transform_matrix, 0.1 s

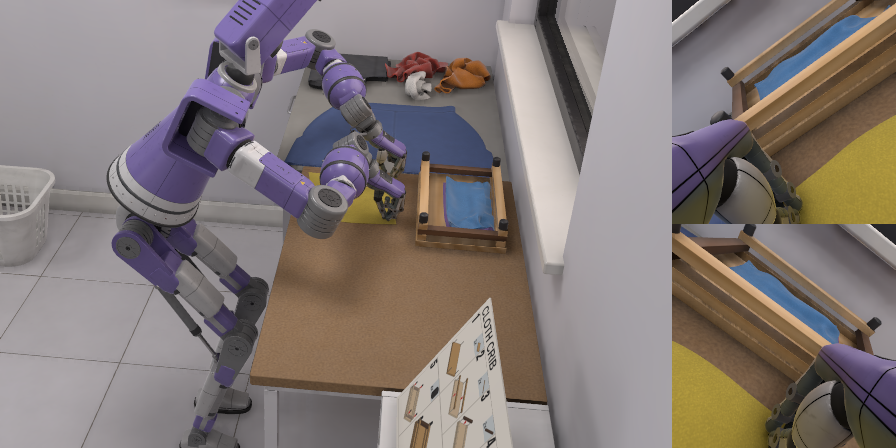R 490 1 15, 2 0 -100, 100 1 2, 0, tips 15 37 124, 23 46 124, 6 45 124, -10 42 56. L 486 202 15, 2 0 -100, -100 -2 -2, 0, tips 15 -35 124, 23 -44 123, 6 -44 124, -10 -44 56. Base. Camera 502 -1955 1209, -7 84 -53, 99 10 3
right matrix: -0.010 1.000 0.019 0.490 1.000 0.010 0.001 0.001 0.001 0.019 -1.000 0.015; gripper: 0.000; thumb: 0.015 0.037 0.124; index: 0.023 0.046 0.124; middle: 0.006 0.045 0.124; ring: -0.010 0.042 0.056
left matrix: 0.016 -1.000 0.022 0.486 -1.000 -0.016 0.001 0.202 -0.001 -0.022 -1.000 0.015; gripper: 0.000; thumb: 0.015 -0.035 0.124; index: 0.023 -0.044 0.123; middle: 0.006 -0.044 0.124; ring: -0.010 -0.044 0.056
base: 0.000 0.000 0.000

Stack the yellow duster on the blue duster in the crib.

right matrix: -0.010 1.000 0.020 0.490 1.000 0.010 0.001 0.001 0.001 0.020 -1.000 0.016; thumb: 0.016 0.043 0.122; index: 0.023 0.045 0.124; ring: -0.010 0.043 0.056
left matrix: 0.016 -1.000 0.022 0.486 -1.000 -0.016 0.001 0.202 -0.001 -0.022 -1.000 0.016; thumb: 0.016 -0.040 0.122; index: 0.023 -0.045 0.124; middle: 0.006 -0.045 0.124; ring: -0.010 -0.043 0.056
